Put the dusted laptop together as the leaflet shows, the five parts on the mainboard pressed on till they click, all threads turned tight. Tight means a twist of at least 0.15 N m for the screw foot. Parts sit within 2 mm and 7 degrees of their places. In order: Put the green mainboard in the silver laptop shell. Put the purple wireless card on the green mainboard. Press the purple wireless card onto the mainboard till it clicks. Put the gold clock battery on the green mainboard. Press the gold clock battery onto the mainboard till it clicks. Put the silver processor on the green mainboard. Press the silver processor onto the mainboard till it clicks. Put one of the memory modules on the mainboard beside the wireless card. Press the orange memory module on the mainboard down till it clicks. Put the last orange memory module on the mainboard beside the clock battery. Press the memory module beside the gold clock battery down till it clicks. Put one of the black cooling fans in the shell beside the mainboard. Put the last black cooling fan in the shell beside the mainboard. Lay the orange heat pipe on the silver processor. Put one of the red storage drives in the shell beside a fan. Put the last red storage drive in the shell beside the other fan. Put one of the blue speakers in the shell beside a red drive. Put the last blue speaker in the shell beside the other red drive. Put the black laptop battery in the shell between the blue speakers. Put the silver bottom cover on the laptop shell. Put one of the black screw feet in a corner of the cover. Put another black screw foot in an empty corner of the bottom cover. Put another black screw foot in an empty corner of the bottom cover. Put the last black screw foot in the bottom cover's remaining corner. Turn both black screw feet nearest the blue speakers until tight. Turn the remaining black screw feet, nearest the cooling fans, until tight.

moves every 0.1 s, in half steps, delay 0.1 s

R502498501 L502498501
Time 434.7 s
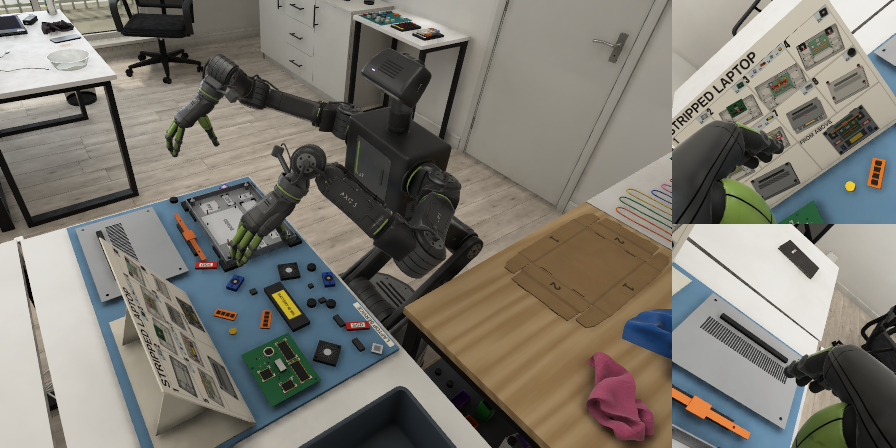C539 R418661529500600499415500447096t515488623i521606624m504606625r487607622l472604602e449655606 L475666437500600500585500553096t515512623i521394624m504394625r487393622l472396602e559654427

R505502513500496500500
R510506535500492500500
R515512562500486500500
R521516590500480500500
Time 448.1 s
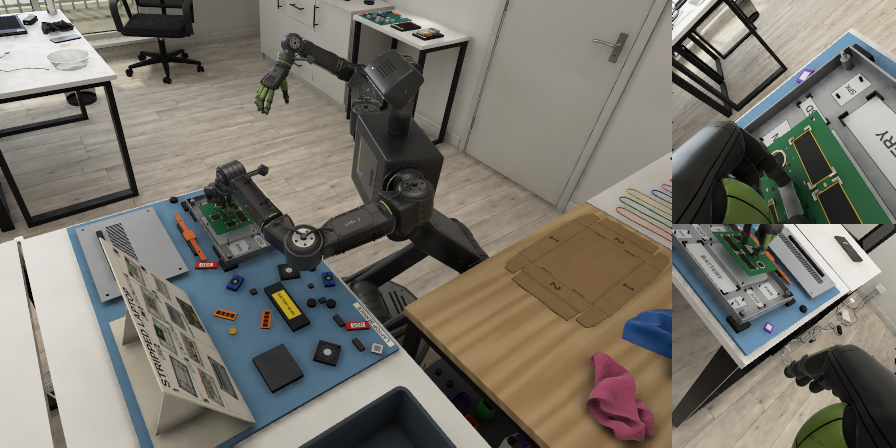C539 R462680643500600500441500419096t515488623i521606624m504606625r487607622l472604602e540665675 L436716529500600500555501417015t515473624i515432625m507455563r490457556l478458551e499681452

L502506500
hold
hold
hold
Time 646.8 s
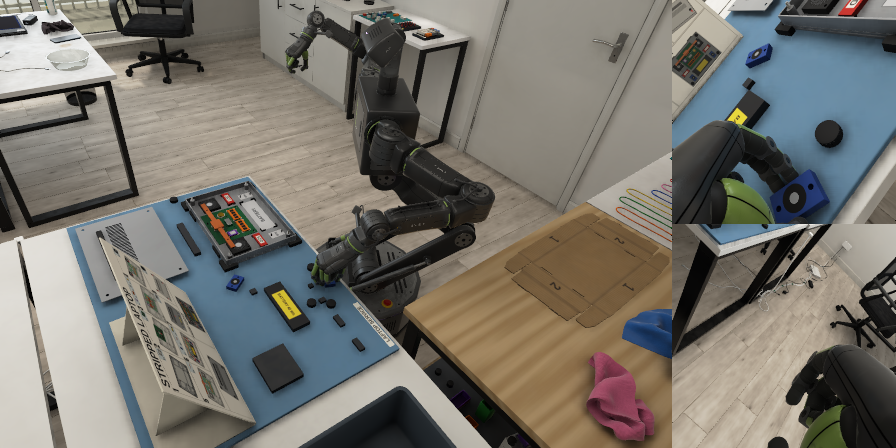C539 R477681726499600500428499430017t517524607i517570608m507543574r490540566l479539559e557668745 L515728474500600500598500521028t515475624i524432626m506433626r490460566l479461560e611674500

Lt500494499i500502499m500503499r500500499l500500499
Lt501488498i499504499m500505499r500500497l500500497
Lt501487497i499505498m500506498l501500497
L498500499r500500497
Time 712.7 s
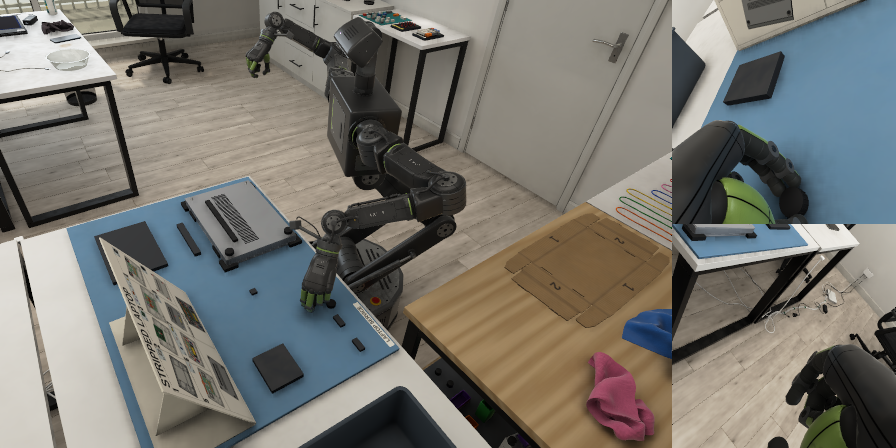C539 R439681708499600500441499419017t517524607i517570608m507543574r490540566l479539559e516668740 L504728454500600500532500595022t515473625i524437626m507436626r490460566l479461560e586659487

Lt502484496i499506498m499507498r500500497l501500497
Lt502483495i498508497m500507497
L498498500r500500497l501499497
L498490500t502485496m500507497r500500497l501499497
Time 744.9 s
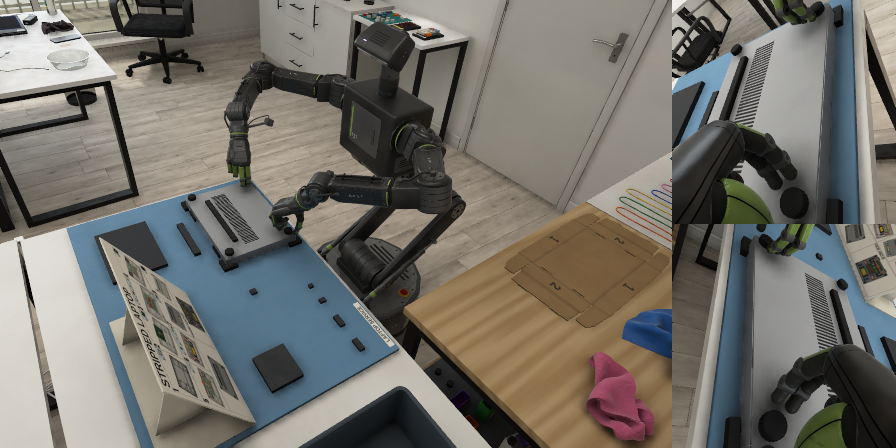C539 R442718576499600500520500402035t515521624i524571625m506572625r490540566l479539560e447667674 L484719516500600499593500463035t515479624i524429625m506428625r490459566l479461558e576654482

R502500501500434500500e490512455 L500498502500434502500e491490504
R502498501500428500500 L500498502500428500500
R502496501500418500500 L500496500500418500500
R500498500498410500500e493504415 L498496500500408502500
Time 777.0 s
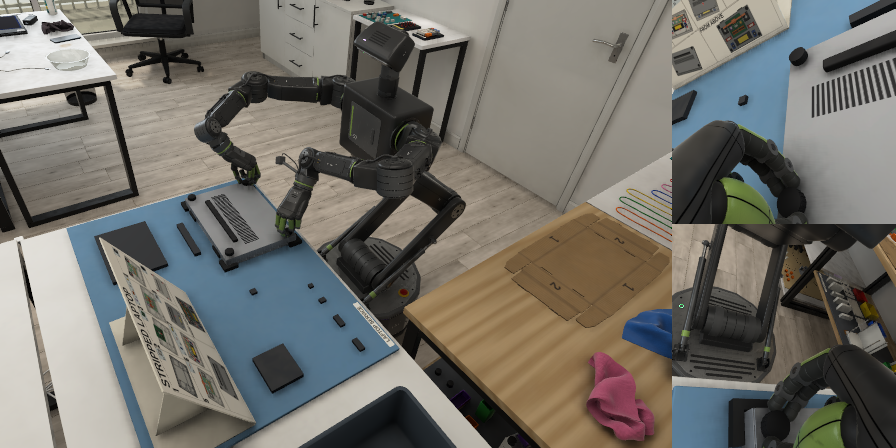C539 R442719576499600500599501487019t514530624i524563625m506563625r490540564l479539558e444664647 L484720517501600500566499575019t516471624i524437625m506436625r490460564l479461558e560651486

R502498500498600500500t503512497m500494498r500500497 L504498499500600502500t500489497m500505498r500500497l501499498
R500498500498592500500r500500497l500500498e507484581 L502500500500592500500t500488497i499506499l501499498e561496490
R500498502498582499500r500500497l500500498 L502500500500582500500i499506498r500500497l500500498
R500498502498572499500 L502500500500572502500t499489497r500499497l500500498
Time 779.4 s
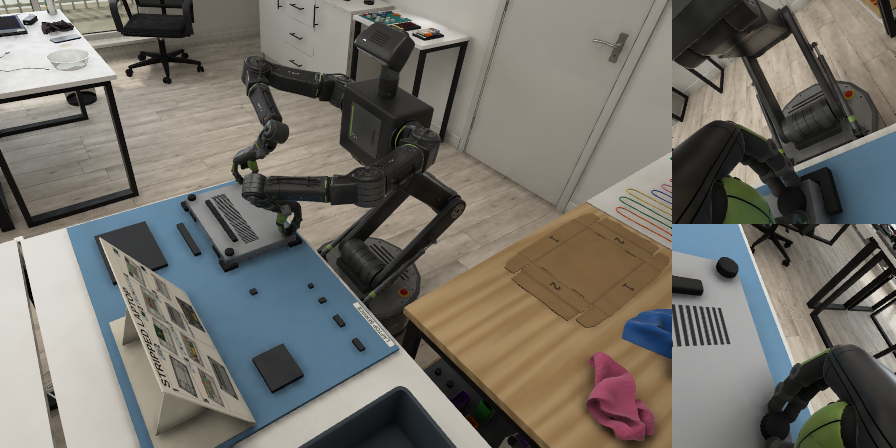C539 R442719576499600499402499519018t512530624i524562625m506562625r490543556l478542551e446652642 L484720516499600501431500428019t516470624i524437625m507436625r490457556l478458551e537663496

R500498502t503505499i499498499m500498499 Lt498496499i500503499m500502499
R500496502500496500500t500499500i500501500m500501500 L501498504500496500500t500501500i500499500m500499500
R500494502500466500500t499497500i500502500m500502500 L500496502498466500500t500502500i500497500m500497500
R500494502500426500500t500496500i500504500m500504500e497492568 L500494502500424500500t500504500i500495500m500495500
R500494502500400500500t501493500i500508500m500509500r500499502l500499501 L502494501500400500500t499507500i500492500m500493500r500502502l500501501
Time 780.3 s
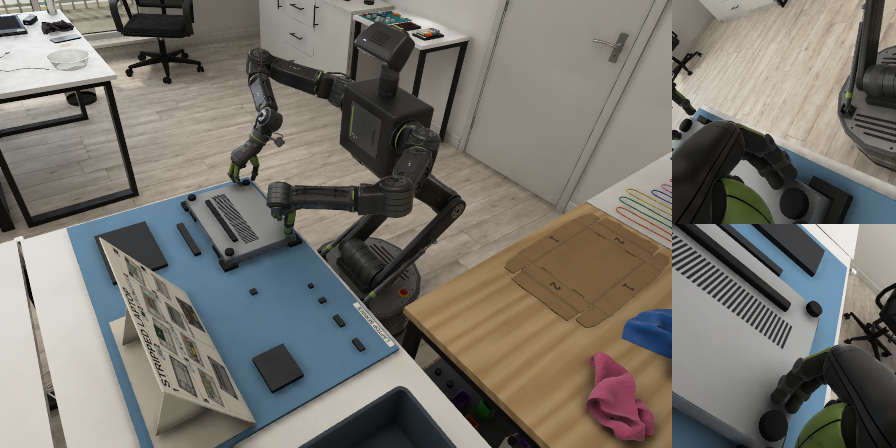C539 R442718576499600500421499438036t514521624i524571625m506572625r490541560l478540554e446652665 L484720517500600500509500400035t516478624i524428625m507428625r490459560l478460554e556663486

R500496500498422499500l501499504 L502498500500422500500r500499503l501501503
R500496500498430500500l500501503 L502498501500432502500r500500502e550478493
R500498500498434500500r500500502l500500501 L500498502500434502500r500500502l500500502
R498498500498436500500l500500501 L500498502500436500500e529460501
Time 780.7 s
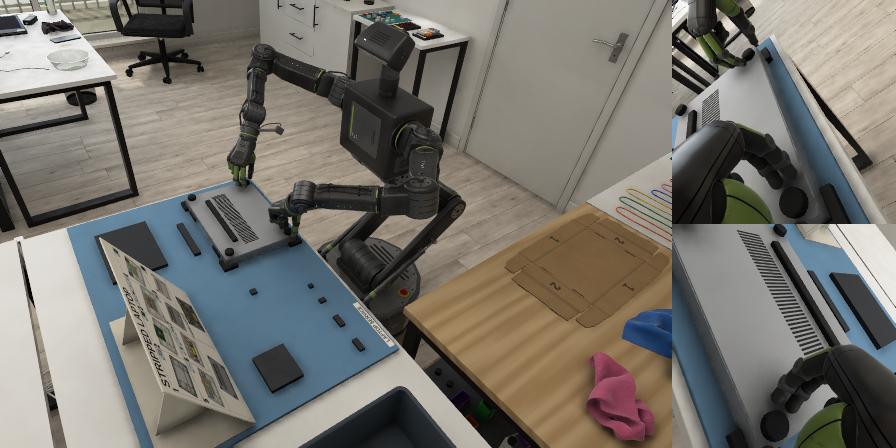C539 R442719576499600501471500404036t515521624i524572625m506572625r490539564l479539559e448651673 L484720516500600500564500423036t516479624i524428625m507428625r490460564l479461558e570659482

R500500500498436500500e491546498 L500500502502436500500l500500501
R502500500500438500500r500501501e488562493 L500500500500438500500e509448510
R502500501500458500500 L502500501500458500500
R502498501498482500500
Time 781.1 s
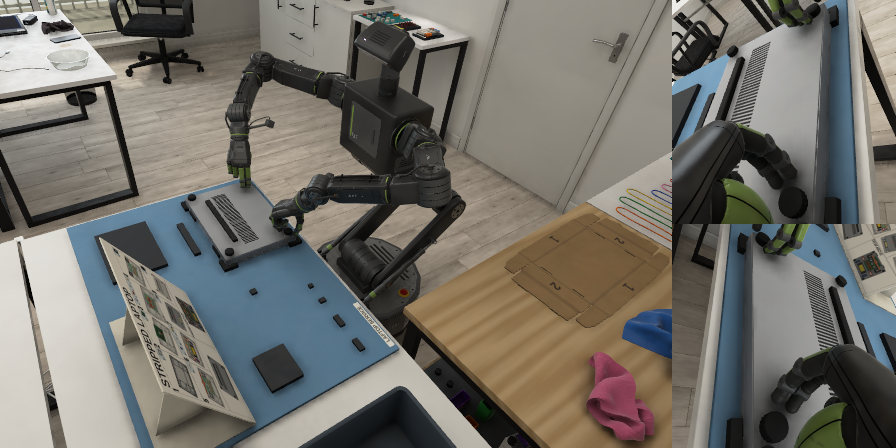C539 R442719576499600500517500402035t515522624i524572625m506572625r490540565l479539560e447660673 L484720516500600500592500460036t516479624i524428625m507428625r490460566l478461559e574650483

hold
hold
R500500502502502501500t500503500i500497500m500496500 Lt499497500i500504500m500504500
R500502502502504501500t500505500i500495500m500495500 L500498500500502500500t499495500i500505500m500505500
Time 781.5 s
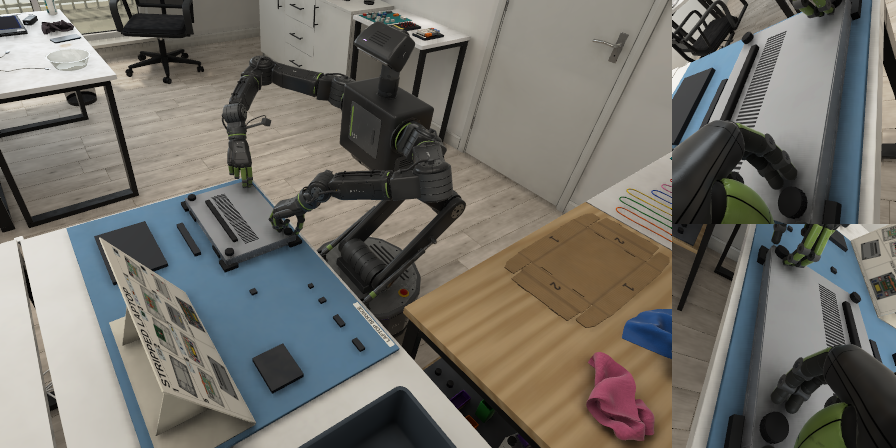C539 R442719576499600499525499403035t515522624i524572625m506572625r490540566l479539560e447662673 L484720516500600500594500467036t516479624i524428625m507428625r490460566l478461559e575648484

Rm500495500 L500498500500504500500i500505500m500505500
R502498501500504500500t500504500i500495500m500495500 L500498502500504500500t500496500i500505500m500505500
Rt500504500i500495500m500495500 L502498501500504500500t500496500i500505500m500505500
R500498502500504500500t500504500i500495500m500495500 Lt500501500i500505500m500505500
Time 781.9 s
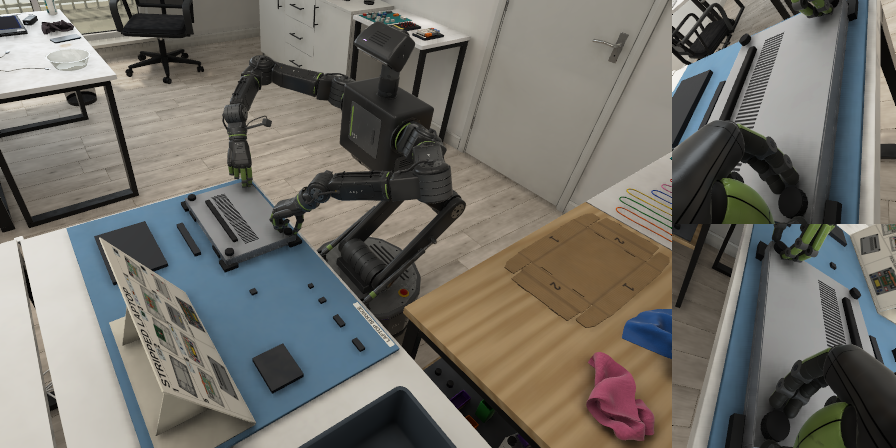C539 R442719576499600500523501403025t515526624i524567625m506567625r490540566l479539560e447661673 L484720516500600500594500465026t515474624i524434625m507434625r490460566l478461559e574649484

R500498502500504500500t500504500i500495500m500499500 L500498500500502500500i500505500m500502500
R502498501500508500500t500501500i499499500m500499500 L500498500500508500500t500499500i500501500
R502500501500530500500t501509497i499496498m500495497r500500499l500500499e504480507 L502498501500532500500t501488498i499504499m499505498r500500499l501499499e500540492
R500500502500554502500t502518494i498492497m500490496r500500497l501500497 L504498499500554500500t502480495i498508497m499509496r500500497l501500497e495572487
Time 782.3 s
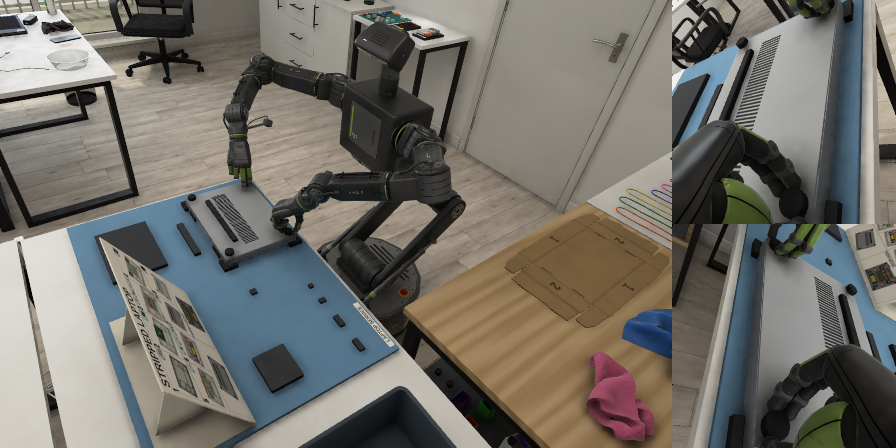C539 R442719576499600500516500401020t515529625i524563626m506565626r490540566l479539560e447659674 L484720516500600500591500459022t515474624i524438626m507437626r490460566l478461559e574652483

R500500502500566500500t503523492i498489496m500487495e506478509 L504500499500566500500m499508497l501500497e483576490
R500498500498570500500r500500497e500510502 L502500500500570500500t501483495i498511496m500509496r500500497l501500497
R500498500500572500500t506521493r500500497l501501497e494538499 L500498502500572500500t499483495i498513496m500510496r500500497l501499497
R498498500498558500500t509521493m498487495e493538489 L500498502500556500500t498480493i498514495m500511495
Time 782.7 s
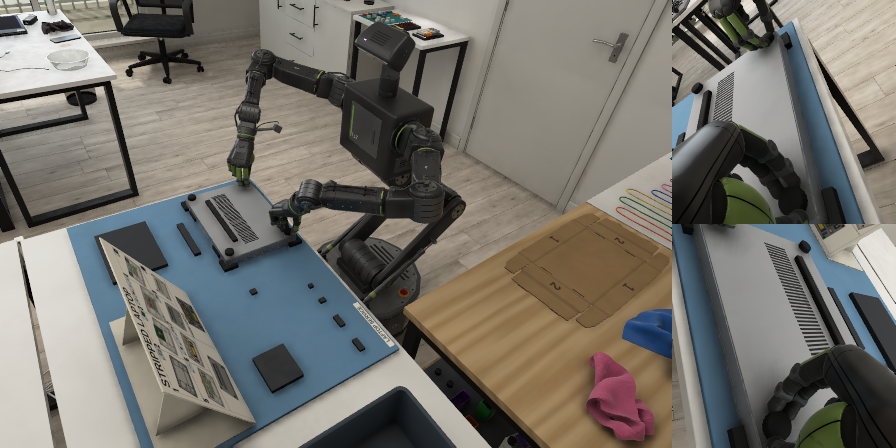C539 R442719576498600500474500403017t511531623i524562625m507564625r490540563l479539557e448657675 L484720516500600500566500425017t518470624i524437626m506438625r490460563l479461556e571663482

R498498500498530500500m498486494r500500497 L502498501500528502500t497478492i498515495m500512495r500500497l500500498
R499498502t511522492r500500497l500500498 Li498514495m500510496r500499497l500500498
Lt496478492
Rm500489495r499501497l500500498 Lm500511495r500499498l500499498
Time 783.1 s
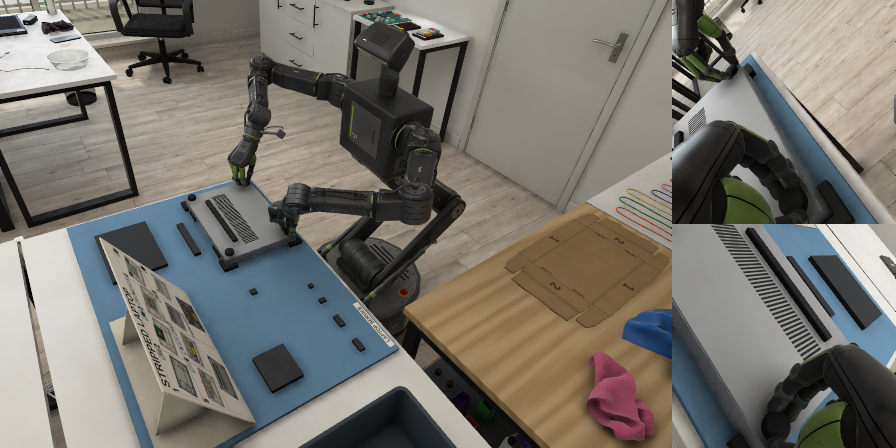C539 R442719576498600499450499413017t512530624i524562625m506563625r491540560l479540554e447662674 L484720516499600501545501411016t517470624i524438625m506439625r490460559l479460553e566665483

R502498501500518500500 L502498501498518500500
R502498501502552500500 L500498500498552500500r500499498
R502498500500558500500i498489496r500501499l500501499 L500498502500558500500
R500498500500532502500 L502498501502532500500l500499499
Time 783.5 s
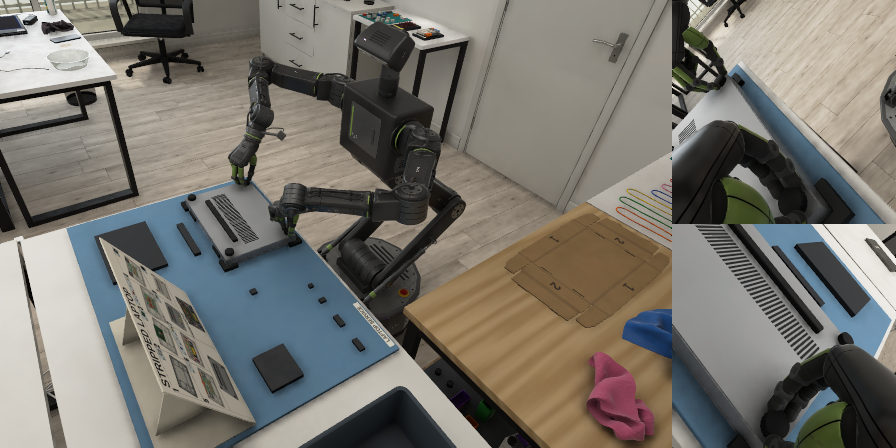C539 R442719576499600500436499423017t514531623i524563625m506563625r490541557l479540552e446662671 L484720516499600500529500404016t517470624i524438625m506438625r490459557l479459552e562666484

R500498500500510502500 Lt495478492r499499499
Rt510521493i497490497r500502499l500501499
hold
R500498502500518500500 Lt496489497i499507498m500505498
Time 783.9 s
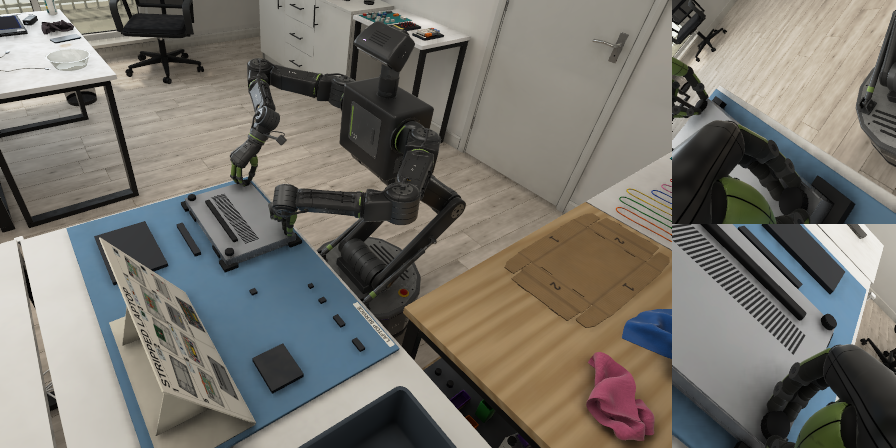C539 R442719576498600500426499433016t512531623i525562624m506563625r490542556l478541551e445662668 L484720516499600501516501401016t519470624i524438625m505439625r490458556l478459551e558667485

R500498502500552500500 Lt501500500i500500501m500501500r501500500
R500498502500558500500t511522493 Lt500502500i500498500m500498500
R500498502500534500500 Lt500504500i500496500m500496500
Lt498509500i500491499m500490500r500501502l500501501
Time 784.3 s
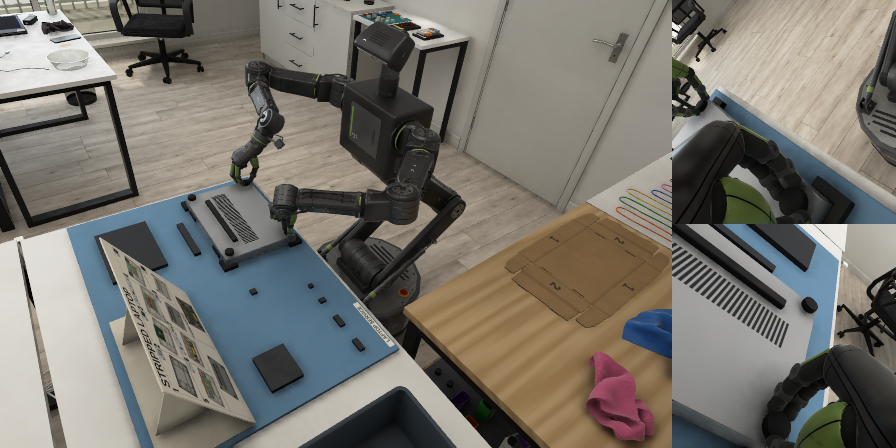C539 R442719576499600500411499455017t512531623i524561625m506564625r490543556l478542551e444663662 L484720516499600501515501401019t519471624i525437626m505438625r490458556l478458551e558667485

Lt497507500i499490499m501489500r500503503l500501503
Rt512522492m499487494 Lt497504500i499491499r499502506l500502506
Li499498500m501498500l500500504
Ll500501502
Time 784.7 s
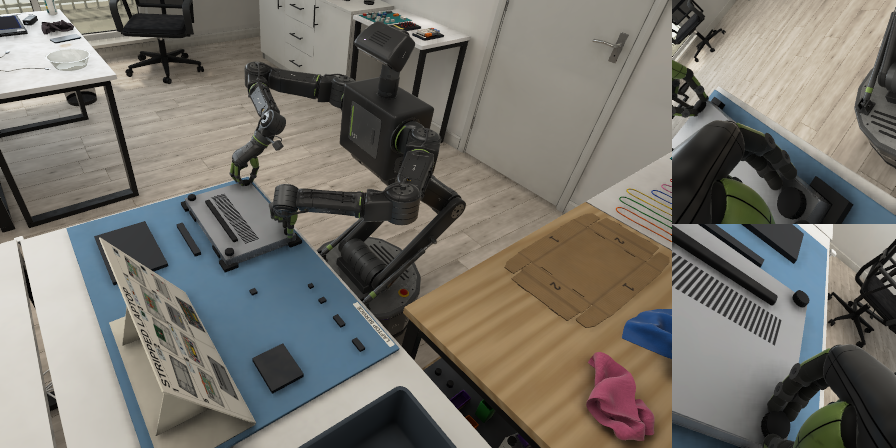C539 R442719576499600500409499459017t515531624i524562625m506563625r490543556l478542551e444663661 L484720516500600501515501401037t517479624i524427625m506427625r491460559l478460554e558667485

L499498502i500502501r500500502l501500502
Lr500500502
Lr500500502
Lr500500502l500500502
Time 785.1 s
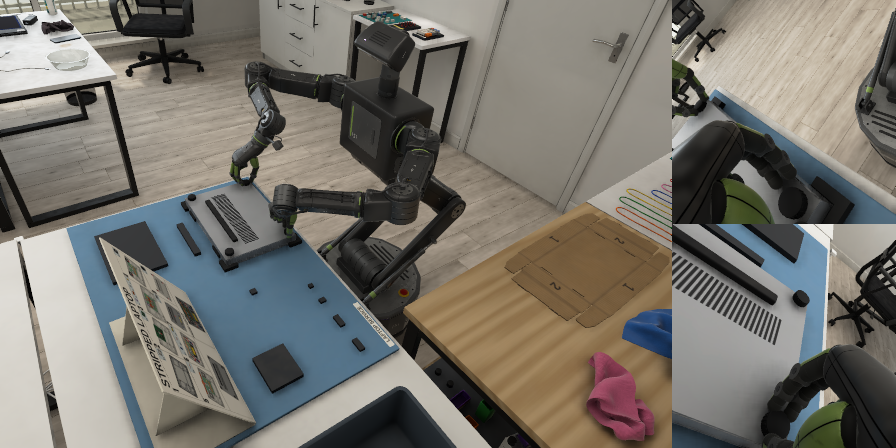C539 R442719576499600500409499459017t515531624i524562625m506563625r490543556l478542551e444663661 L484720517500600501515501401036t516479624i524428626m506428625r490460563l479460557e558667485

Lr500500502
R500498502500506502500 L500498500498500500500
R500500502500536502500e496494466 Li500501499l500500501
R500500502500562500500
R500498502500548500500
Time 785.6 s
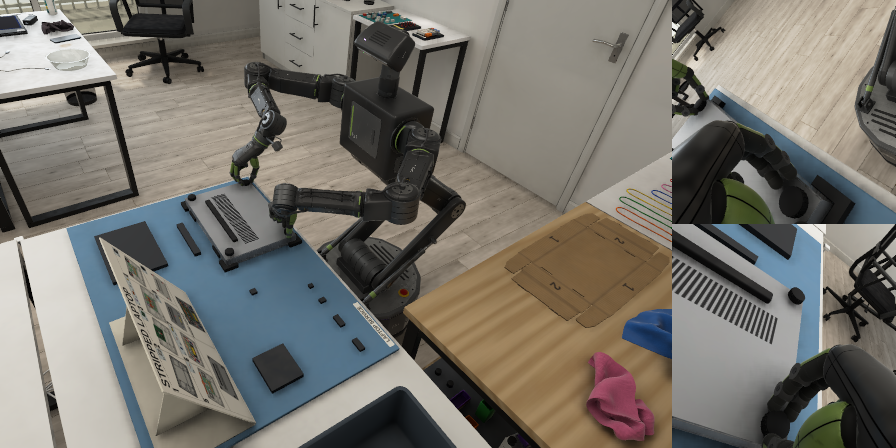C539 R442719576499600500405499469017t516531624i524562625m506563625r490543556l478542551e444662658 L484720516500600500515500401036t516479624i524428626m506428625r490460566l478460559e558667485

hold
Li500499501
R499500504500502500500
R501500504500508500500
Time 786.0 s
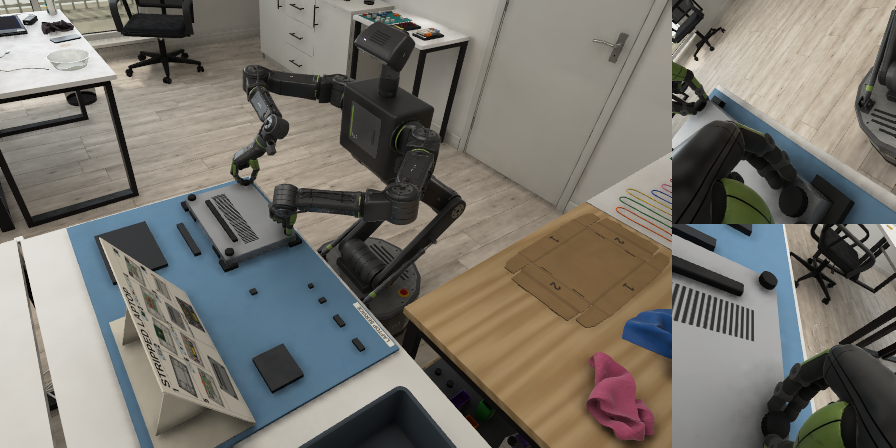C539 R442719576499600500401499489017t514531624i524562625m506563625r490543556l478542551e444662652 L484720516500600500515500401036t516479624i524428625m506428625r490460566l478460559e558667485

R501500504500534500500
R501500504500558500500e505494441
R501500506502546501500
Rt502519493
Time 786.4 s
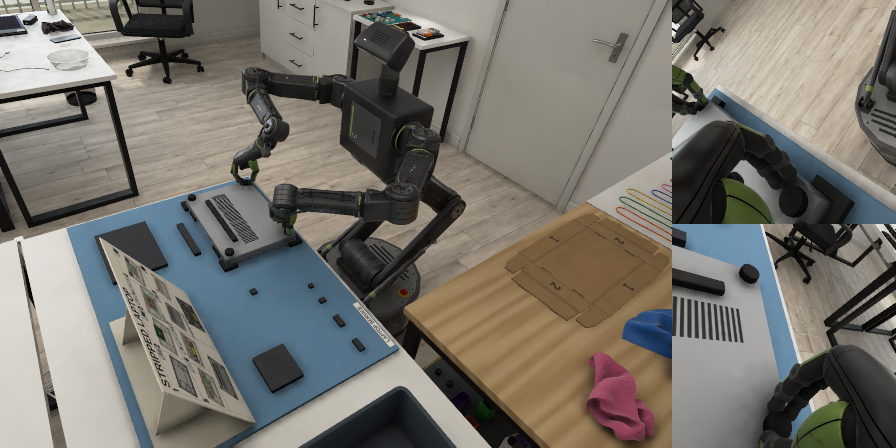C539 R442719575499600499401499515013t522534623i524560625m506564625r490543556l478542551e444662644 L483720516500600500515500401036t516479624i524428626m506428625r490460566l478460559e558667485

R505500511502504500500t495511496i498491497m499485494 Li500501499
Rt491507498m500487495
Rt494506499m500488496 Lt499495500i500506500m500505500
Rt493500501i500498499m500494497r500499502l500499501 L503498503i500504500
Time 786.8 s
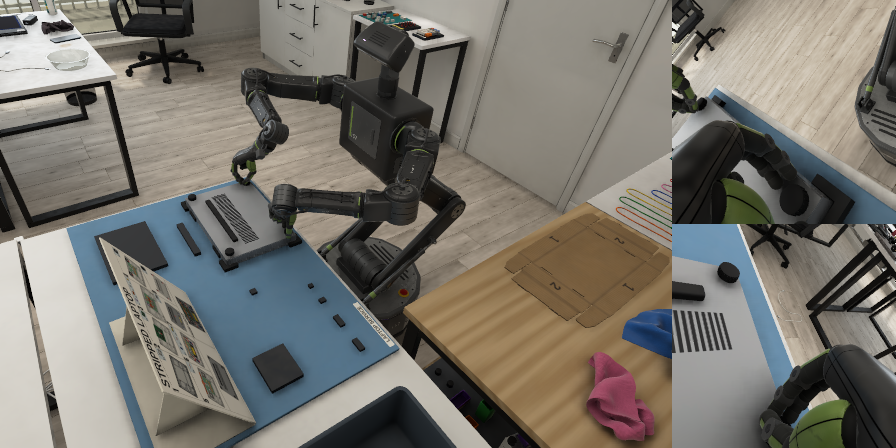C539 R442719575498600499402498519000t527545619i522557624m506562625r490543556l478542551e444662643 L483720516500600500515500401036t516479624i524428625m506428625r490460566l478460559e558667485

Rt490486504i501507501m500503499r500499504l501499503 L503498503500502500500t499495500i500504500m500505500
Rt489477505i501514502m500509500r500498508l501498507 L501498504500504500500t500496500i500505500m500505500
R506502509t488474505i501514501m500510500r500499505l500499505 L501498504500504500500t500496500m500505500
Rt486475504l500499503 L500498502500504498500t500496500i500504500m500505500
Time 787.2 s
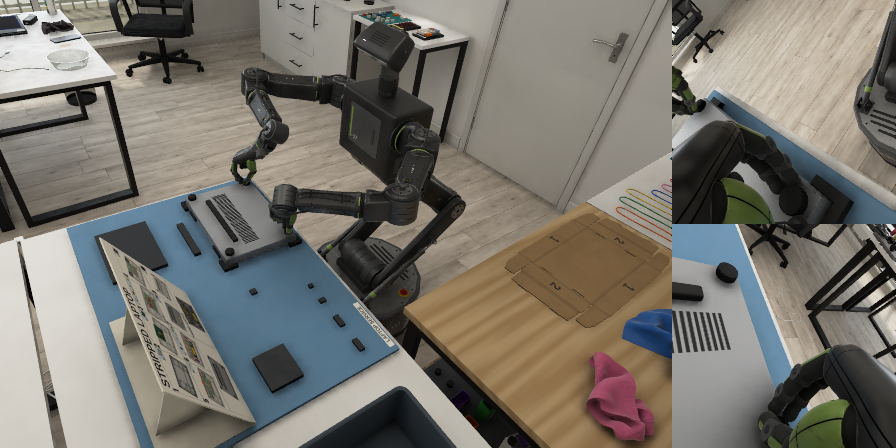C539 R442718575498600499402498520009t527540621i523563625m506565625r490542560l479540554e444661643 L484720516499600501514501401025t515473624i524433625m506434625r490460566l478460559e558667485

Rt490486500i500503500m500503500r500500502l500500502 L499498502500504498500t501500500i500505500m500502500
Rt497498500 L499498502500504500500i500505500m500500499
Rt501504500 L500498500500508502500t500490497i499503499m500504498l501500499
Rr500500502l500500502 L502500500500528500500t501480494i499506497m500508497r500500497l501500498e472498511
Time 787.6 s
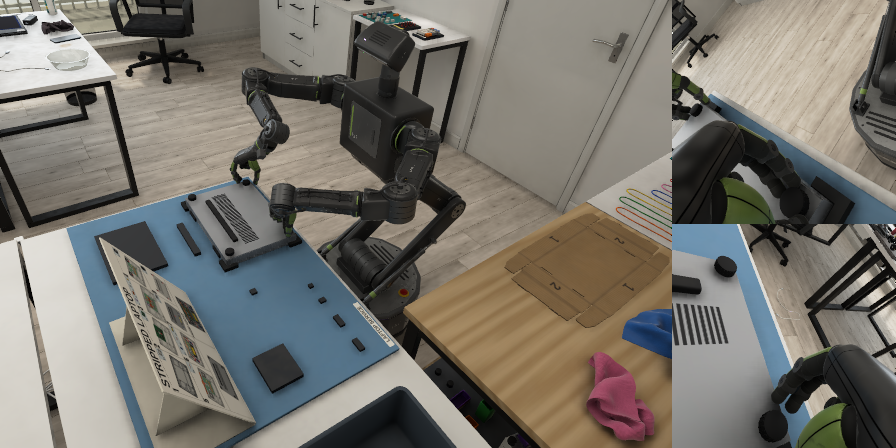C539 R442719576499600500402499519041t512516624i524572625m506572625r490541564l478539558e444662644 L484720517500600500511500401021t516474625i524438626m506437625r490460566l478460559e556667485

L502500500498550500500t500484496i499505498m500506498l501500497
Rr500499501 L500498502498560500500t500484496i499508498m500507498r500500497
L502498501500558500500t499483495i498510497m500508497r500500497l501500498
L502498501500538500500t499481494i498512496m499508497r500500497l500500498
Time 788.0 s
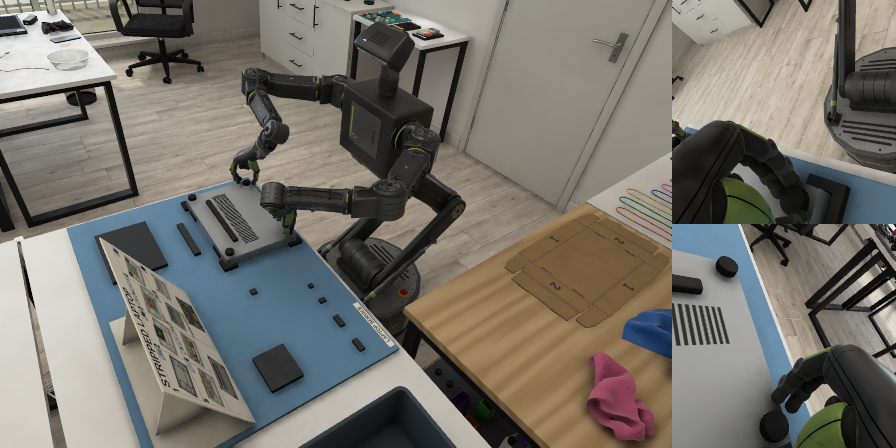C539 R442719576499600500402499519036t514521625i524572625m506572625r490541566l478539560e444662644 L483720516500600500480500402018t517470624i524436626m506438625r490460563l479460557e549667489

Lt498478492i498514495m499508496l500500498
Lt498477492r500500497l500500498
Lm500507497l500499498
Lr500499497l500499498
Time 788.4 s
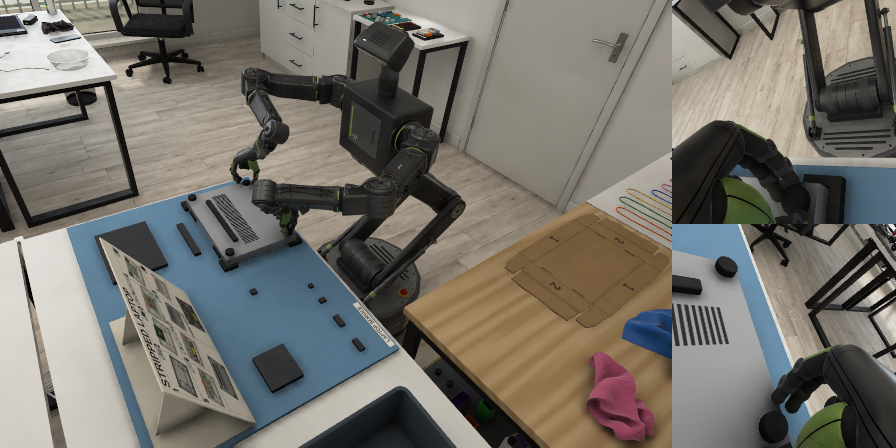C539 R442719576499600500402499519036t514521625i524572625m506572625r490540566l478539560e444662644 L483720516500600501464500407017t517470624i523436626m505441624r490460560l479460554e545668491

hold
L502498501500506500500t497478492l500499498
L502498501500532500500e475490516
L502498501500554500500r500499499
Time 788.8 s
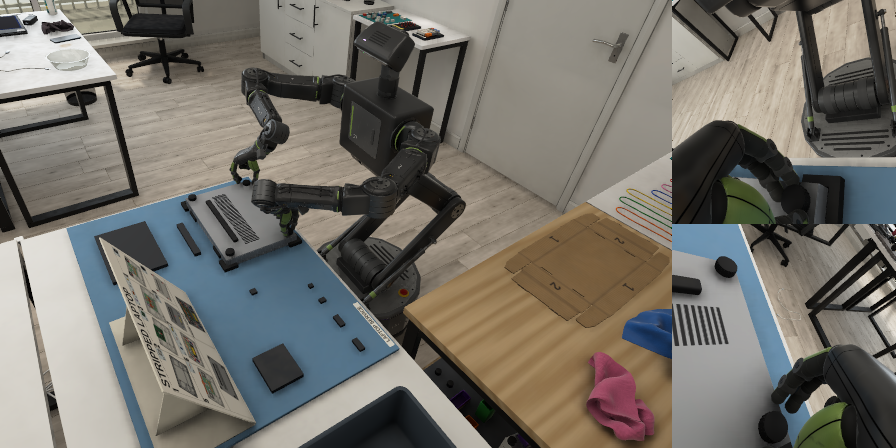C539 R442719576499600500402499519036t514521625i524572625m506572625r490540566l478539560e444662644 L483720516500600501460500408017t517470624i523436625m505440624r490459557l478459552e544667491

L502498501500542500500
hold
Lt492478491m501506497r499498499
hold
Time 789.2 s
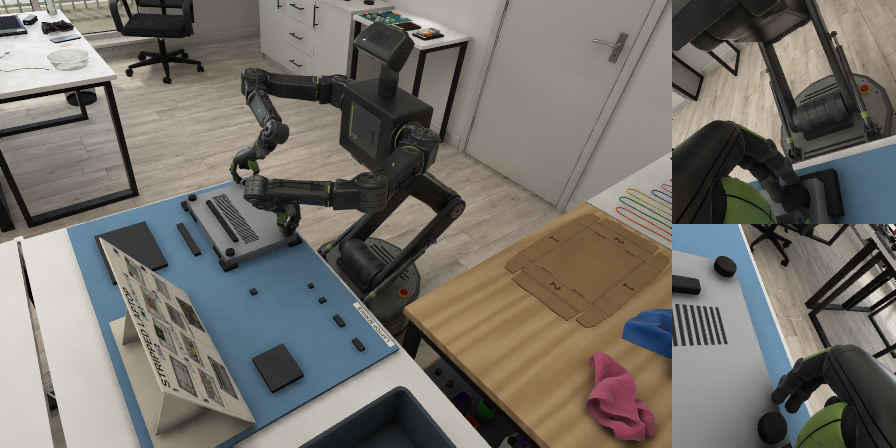C539 R442719576499600500402499519036t514521625i524572625m506572625r490540566l478539560e444662644 L483720516500600501440500420016t520469624i523436625m505441624r490459556l478459551e539666494

hold
Rt501501500 Lt494483495i499511497m500504498
Rt501507499i500497500m500497500l501500499 Lt497494499i500504499m500502499
Rt500503500l501500500 Lt500501500i500499500m500499500r500501500
Rt501509498i500495499m500496499r500500499l500500499 Lt501503500i499496500m500497500
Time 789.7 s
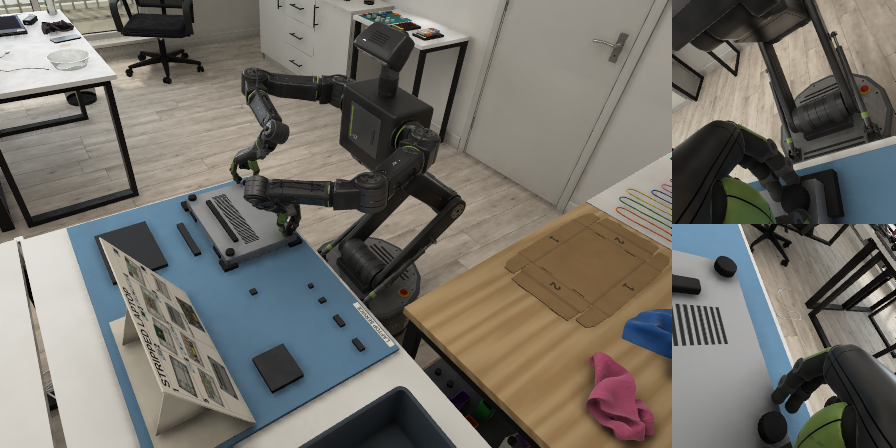C539 R442719576499600500402499519034t515523625i524572625m506572625r490540566l478539560e444662644 L483720516500600501440501420017t518470624i524436626m505441624r490457556l478458551e539666494

Rt501517496i499491498m500492498r500500497l500500497 Lt501504500i499495500m500495500
Rt500498500i500501500m500500501r500500501l500499500 Lt498505500i500495500m500492501r500500503l500501504
Ri500503501m500502501l500500501 Lt497505500i501498500m501492501r500501503l500501503
Rt500493501i501504501r500500502 Lt495504500m501495501r500501507l501502506
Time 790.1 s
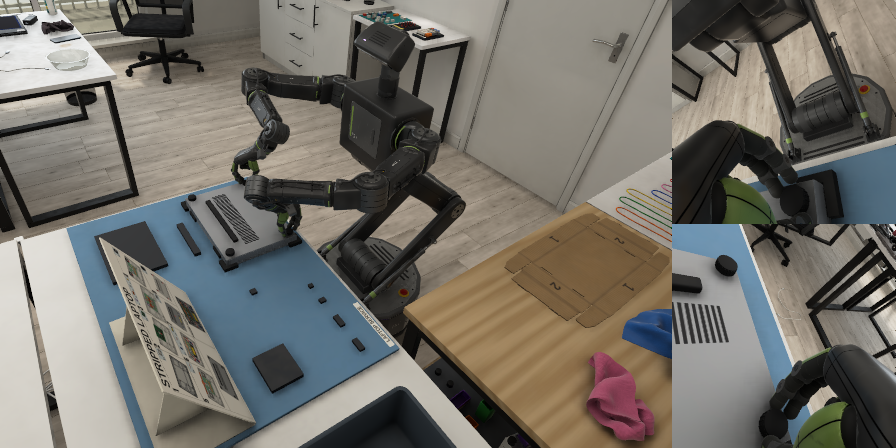C539 R443719576499600500402499519021t515529623i523566625m506565624r490540564l479539558e444662643 L484720516500600501440500420026t519474624i523431626m505435625r490458557l478459552e539666494

R500496502t500497500l500500501 L500496502l501500503
R502486501t500499500e502476500 L500484502t496502500l500500503
R502474501e505460497 L500470502t499499500r500500502l500500502
R502468500t500501500e504464501 L502464501t501498500r500500502
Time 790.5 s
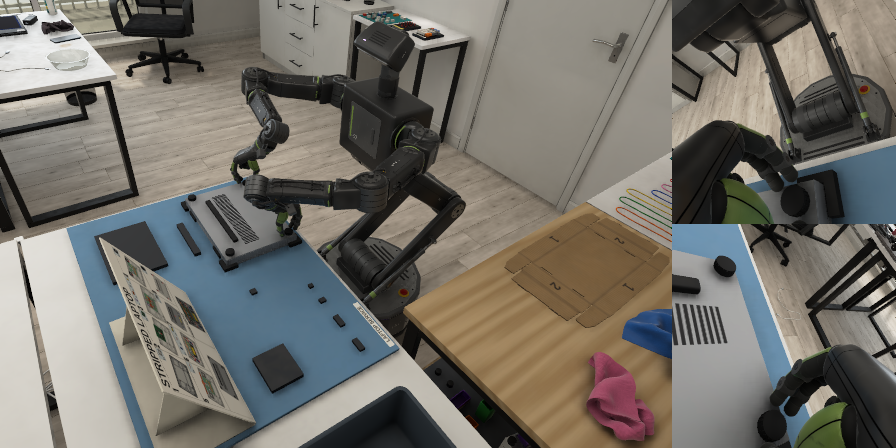C539 R442718576499600500402499519031t515524624i524570625m506569625r490540566l479539560e444660644 L483719516500600501440500420033t514478624i524430626m506430625r490459563l478460557e539666494

R502474500 L502470501r500500502
R500484500 L502480500l501500501
Lr500501501
hold
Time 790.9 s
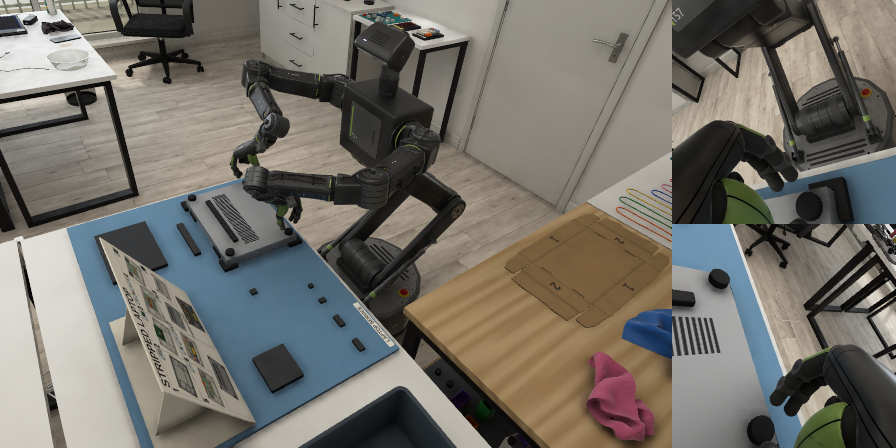C539 R442713576499600500402499519030t515524624i524570625m506569625r490540566l479539560e445655644 L484713516500600501440500420031t515476624i524430626m506430625r490459565l479460559e539663494

hold
R502496501 Ll500501501
hold
hold
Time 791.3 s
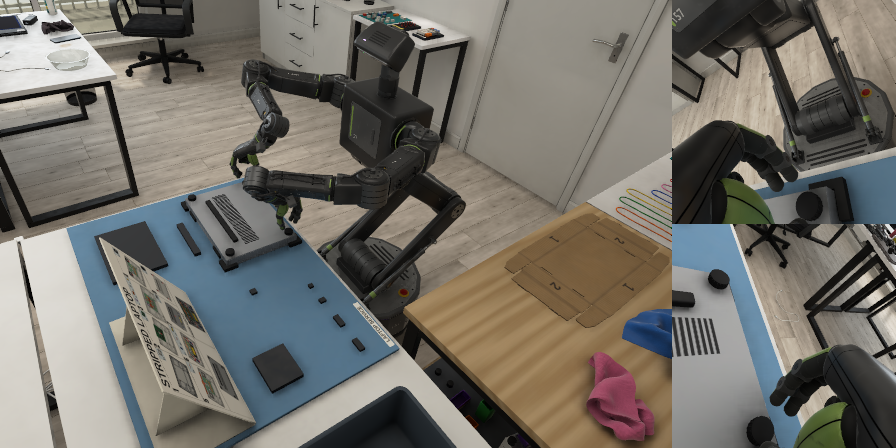C539 R442713576499600500402499519030t515525624i524570625m506569625r490540566l479539560e445655644 L483713516500600501440500420031t515476624i524430626m506430625r490460566l479461560e539663494

L502498501
hold
L502498501
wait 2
B503500500
B511502500
R500500500 B522505501
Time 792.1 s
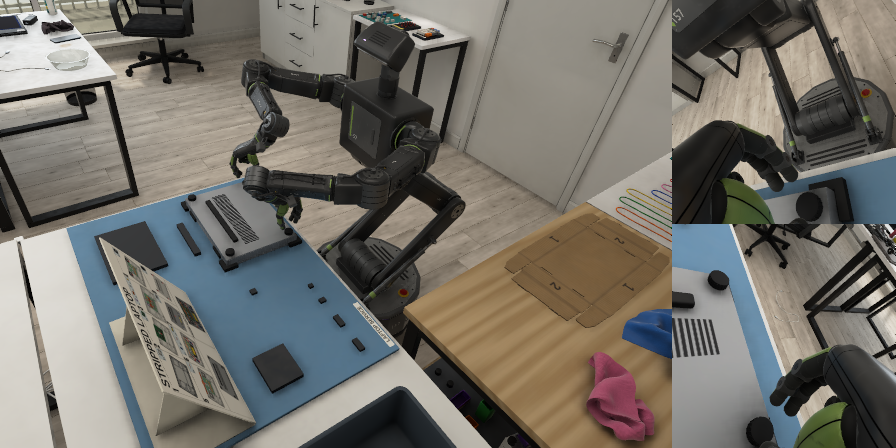C539 R442713576498600500402499519030t515525624i524570625m506569625r490540566l479539560e445655644 L483713516500600500440500420031t515476624i524430626m506430625r490460566l479461560e539663494

B533507501
B543508501
B550510501
B553511502
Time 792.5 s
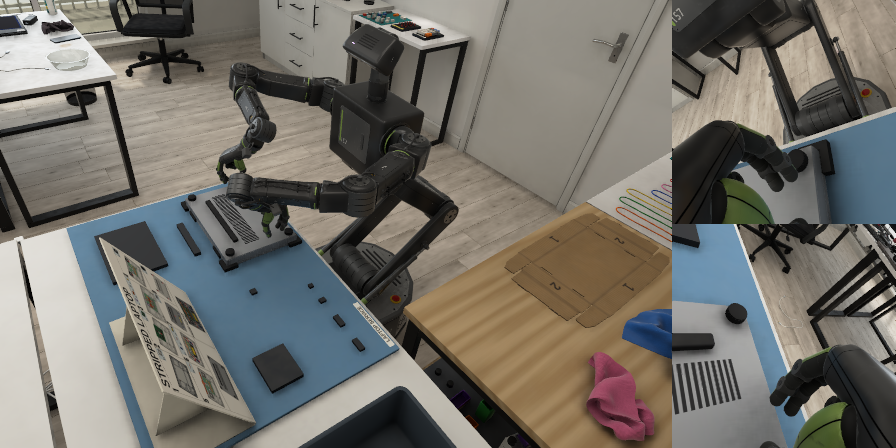C539 R431713564498600500402499519030t515525624i524570625m506569625r490540566l479539560e435655634 L472713505500600500440500420031t515476624i524430626m506430625r490460566l479461560e530663485

B554511502
B553511502
B549510501
B542508501
